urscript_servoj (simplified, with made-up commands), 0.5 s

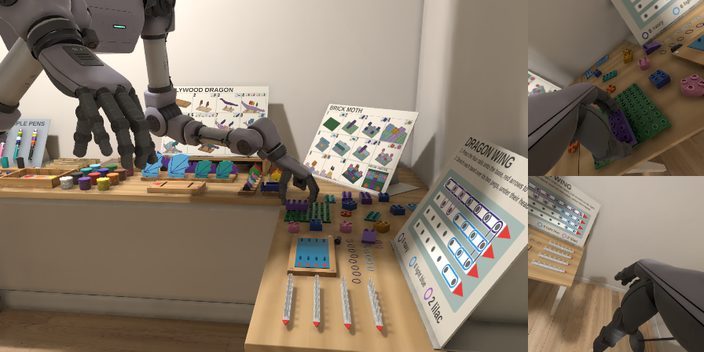R joints 7 24 133 21 -101 16, 450 -330 308, 0 0 -100, 100 0 0, 96, tips 15 -12 123, 26 105 124, 5 106 125, -16 106 122, -40 102 103. L joints -14 12 101 -5 -53 31, 400 374 36, 0 -1 -100, -93 -37 0, 57, tips 15 -11 124, 24 -83 125, 5 -83 125, -12 -43 56, -28 -40 51. Torso joints 633. Base. Camera 888 -720 414, -46 85 -25, 88 48 -1
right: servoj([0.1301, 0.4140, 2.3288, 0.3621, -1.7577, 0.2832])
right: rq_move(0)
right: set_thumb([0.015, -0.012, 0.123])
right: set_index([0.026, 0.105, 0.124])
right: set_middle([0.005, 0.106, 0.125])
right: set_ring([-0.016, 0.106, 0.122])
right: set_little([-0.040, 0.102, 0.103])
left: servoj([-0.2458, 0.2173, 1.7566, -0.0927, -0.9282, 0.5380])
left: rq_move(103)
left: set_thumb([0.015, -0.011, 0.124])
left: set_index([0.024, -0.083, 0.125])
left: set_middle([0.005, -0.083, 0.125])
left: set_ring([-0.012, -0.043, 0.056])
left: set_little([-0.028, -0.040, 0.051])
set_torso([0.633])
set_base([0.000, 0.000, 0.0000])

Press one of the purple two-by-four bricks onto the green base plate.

left: servoj([-0.2479, 0.2264, 1.7485, -0.0811, -0.9156, 0.5298])
left: rq_move(142)
left: set_thumb([0.020, -0.054, 0.112])
left: set_index([0.022, -0.060, 0.121])
left: set_middle([0.005, -0.061, 0.119])
left: set_little([-0.027, -0.039, 0.051])
set_base([0.000, 0.000, 0.0001])
